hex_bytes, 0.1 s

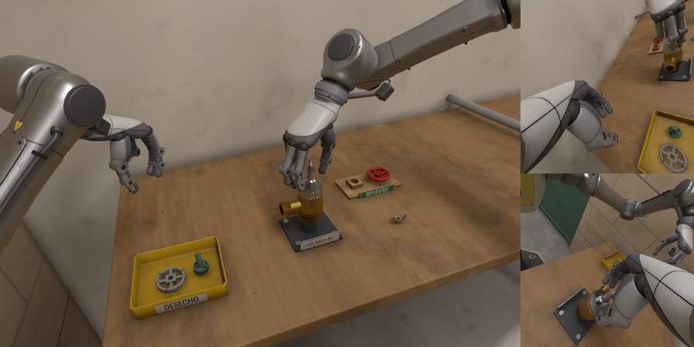R 74 359 520, 0 100 1, -80 0 -60, 55, tips 13 14 134, 26 84 135, 8 86 135, -11 45 65. L -241 317 489, 0 100 0, -38 0 -93, 39, tips 14 -23 134, 25 -78 135, 7 -79 135, -11 -44 71. Base. Camera 510, -4 55 83, 100 7 0

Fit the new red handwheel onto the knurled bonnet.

8057E77267F78015FB5E47F97E57FD8018208007FF81F8008007F88148008008008008008009F3800800800800800800800800800800800800800800800
